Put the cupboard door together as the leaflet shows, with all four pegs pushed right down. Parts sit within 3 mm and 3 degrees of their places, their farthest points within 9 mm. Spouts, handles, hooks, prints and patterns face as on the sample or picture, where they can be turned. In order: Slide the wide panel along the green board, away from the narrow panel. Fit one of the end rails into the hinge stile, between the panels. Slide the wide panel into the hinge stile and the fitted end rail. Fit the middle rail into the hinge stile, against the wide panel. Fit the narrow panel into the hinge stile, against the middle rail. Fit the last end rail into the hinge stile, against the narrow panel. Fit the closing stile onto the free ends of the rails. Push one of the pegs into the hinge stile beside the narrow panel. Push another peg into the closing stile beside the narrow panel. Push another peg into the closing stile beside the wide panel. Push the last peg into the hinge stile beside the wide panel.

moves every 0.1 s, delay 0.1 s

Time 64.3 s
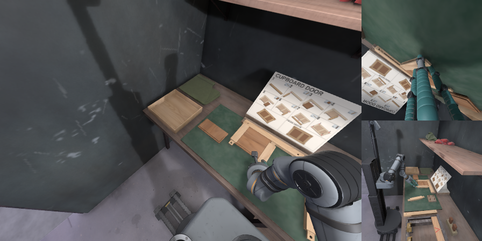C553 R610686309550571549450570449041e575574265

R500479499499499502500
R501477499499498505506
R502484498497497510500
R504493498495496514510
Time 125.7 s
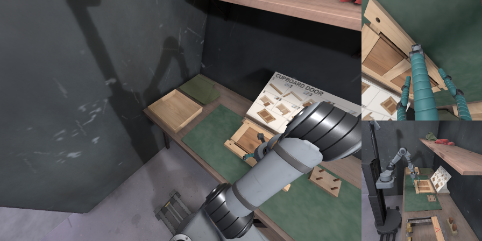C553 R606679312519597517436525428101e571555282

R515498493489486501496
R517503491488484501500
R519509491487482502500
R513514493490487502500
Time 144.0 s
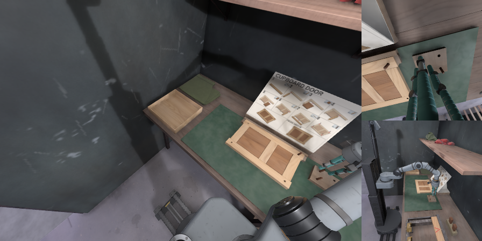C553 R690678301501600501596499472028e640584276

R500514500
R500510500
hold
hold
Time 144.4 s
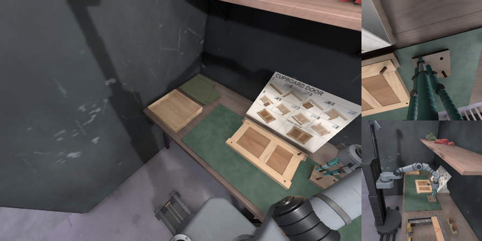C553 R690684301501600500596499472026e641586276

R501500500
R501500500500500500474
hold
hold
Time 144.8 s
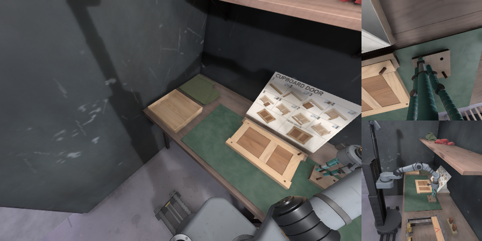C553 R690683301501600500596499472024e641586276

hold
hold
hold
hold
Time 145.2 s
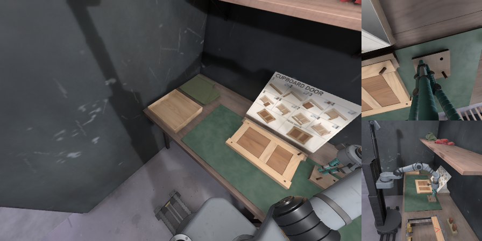C553 R690683301501600500596499472008e641586276

hold
hold
hold
R500497500
R499493500
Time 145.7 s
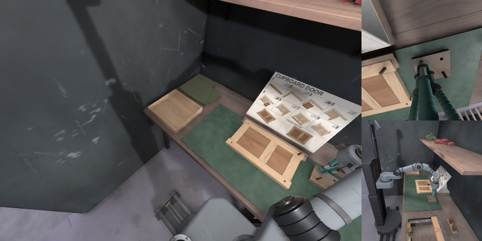C553 R690683301501600500596499472008e641586276

R497486499
R493481498
R481479495
R468480493
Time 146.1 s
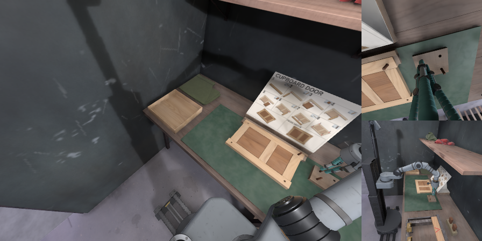C553 R688677300501600501596499472008e637578275

R456486491
R449493489
R446499488
R446502488
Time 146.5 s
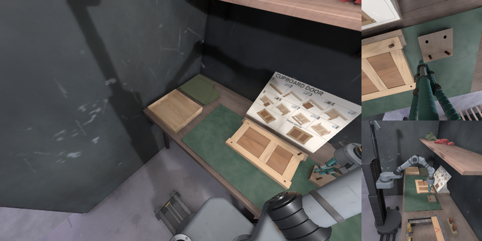C553 R668672296502600501596498472008e622563273

R448503488
R451504488
R456505490
R463506492
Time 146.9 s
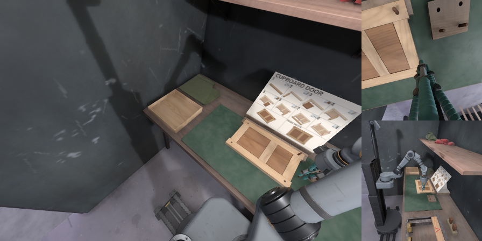C553 R646673291502600501596499472008e609555272

R475507494
R487508497
R495507498
R499505500
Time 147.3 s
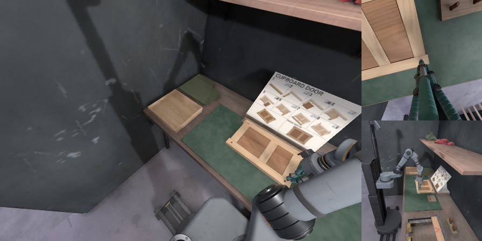C553 R637676289501600500596499472008e606554272

R500502500
hold
hold
R500502500
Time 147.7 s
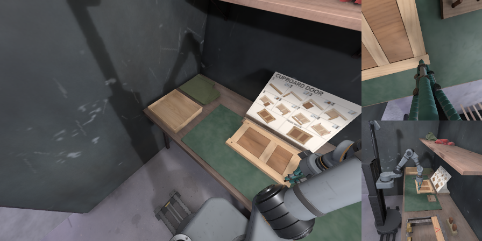C553 R637677289501600500596499472008e607555273

R500504500
R500505500
R500506500
R500507500
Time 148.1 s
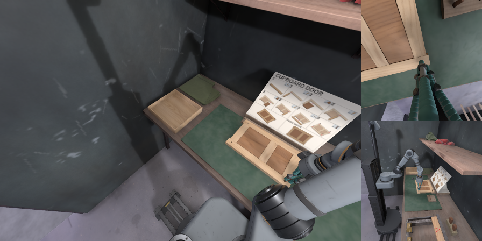C553 R637679289501600500596499472008e608556274

R500507500
R500508500
R500510500
R500512500
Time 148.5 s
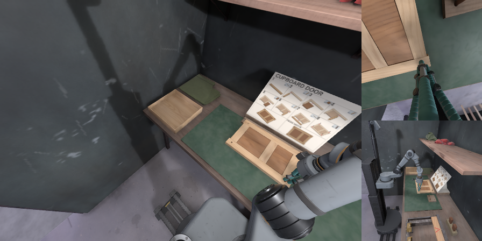C553 R637682289501600501596499472008e610557275

R499513500
R499512500
R499510500
hold
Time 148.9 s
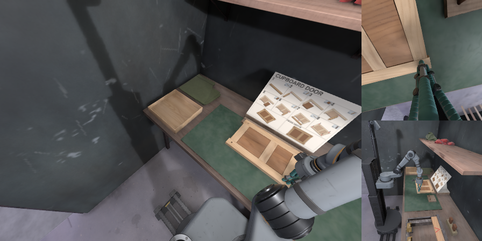C553 R637684289501600501596499472008e611558276

R499510500
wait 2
R499505500
R499501500499500501518
R499500500
R500500500500500500500
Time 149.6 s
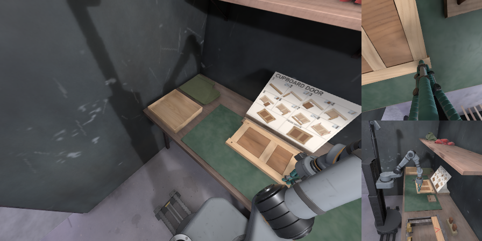C553 R636684289501600500596499472012e610558275

R500499500
hold
hold
hold
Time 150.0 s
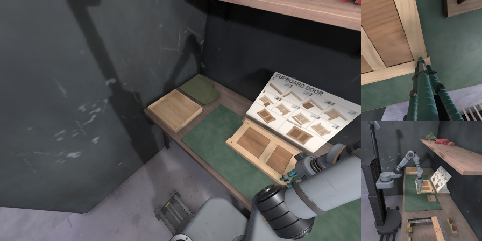C553 R637684289501600500596499472026e610558275

hold
R500496500
R501491500500500500503
R505484499
R510480498
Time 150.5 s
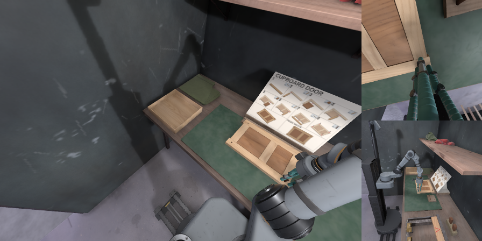C553 R637681289501600500596499472027e608556273

R523482496
R537486494
R547491492
R552495491
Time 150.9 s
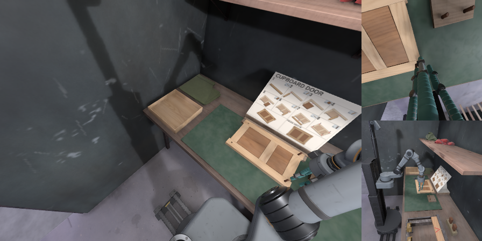C553 R649673287501600500596499472029e614556269

R554498491
R553502491
R552504492
R549505493
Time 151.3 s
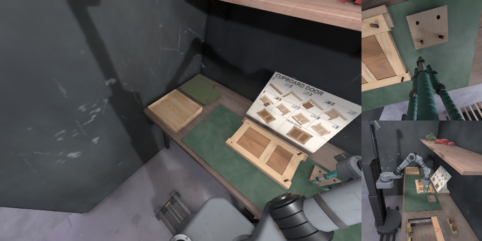C553 R672673282500600500596500472029e630565265

R543506493
R536507494
R524506497
R513505499
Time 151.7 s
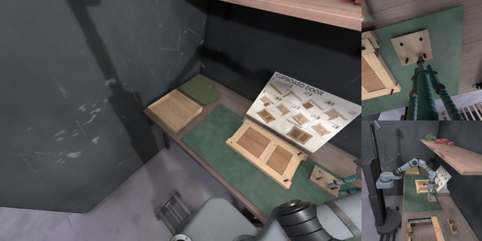C553 R689675279500600500596500472029e641574263

R505503500
hold
hold
hold
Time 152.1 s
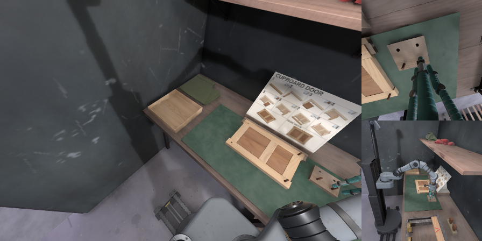C553 R692676279501600500596499472029e641575263

hold
R500503500
R500506500
R500511500
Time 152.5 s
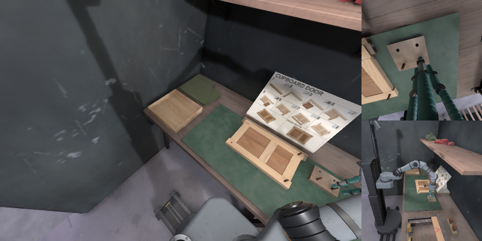C553 R692678279501600500596499472029e642576263

R500515500500500500497
R499513500
R500509500
R500505500
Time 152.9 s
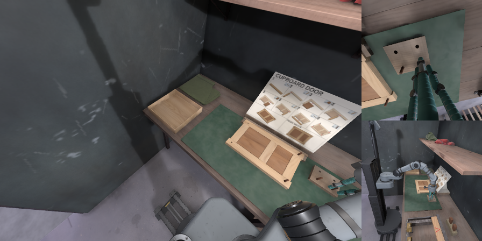C553 R691683279501600500596499472026e643578263

hold
hold
R500499500500500500474
hold
hold
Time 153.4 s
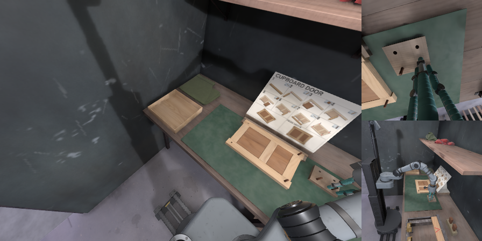C553 R691683279501600500596499472023e643578264

hold
hold
hold
hold
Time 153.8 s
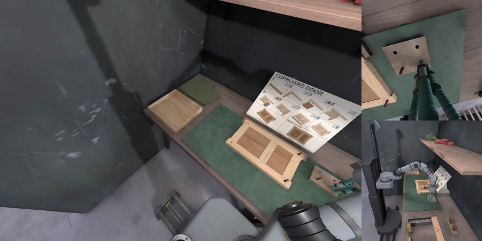C553 R692683279501600500596499472008e643578263

hold
hold
hold
R500497500
R500494500
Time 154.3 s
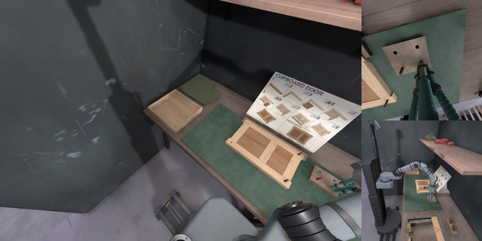C553 R691683279501600500596499472008e643578263

R499487500
R496482502
R488479507
R478480513
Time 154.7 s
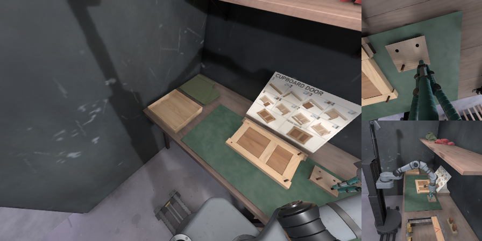C553 R690677280501600500596499472008e639573264

R467485519
R460491524
R457497526
R455501526e469488520
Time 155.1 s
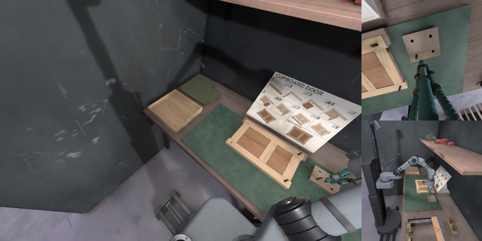C553 R678671288502600500596499472008e631566268

R455502526
R455501526
R456499526
R456498526
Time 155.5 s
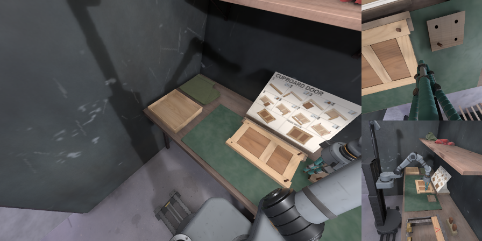C553 R656672301501600500596499472008e614560278

R455497526
R455497526
R455499526
R456500526
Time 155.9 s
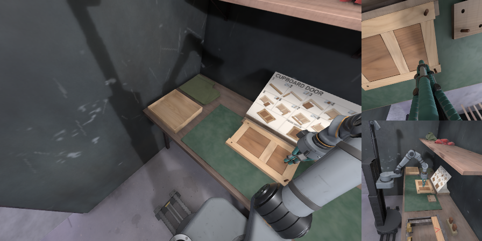C553 R636671312501600500596499472008e600557284

R456500526
R455500526
R455502527
R456503527
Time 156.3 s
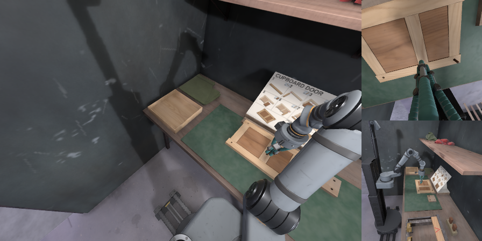C553 R616671324501600500596499472008e588556291

R456503526
R456503526
R458504525
R460505523
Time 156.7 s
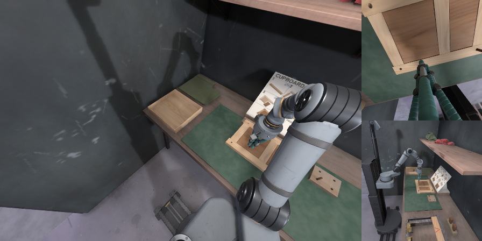C553 R597672336501600500596499472008e576558299

R465506520
R472506517
R482507511
R491507506
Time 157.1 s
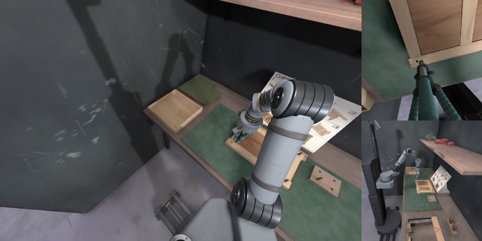C553 R583675344501600500596499472008e569561304

R497506502
R499504500
hold
hold
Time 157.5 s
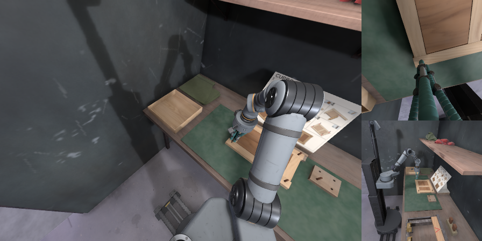C553 R581677345500600501596500472008e568562305

hold
R500502500
R500503500
R500505499
R500506499
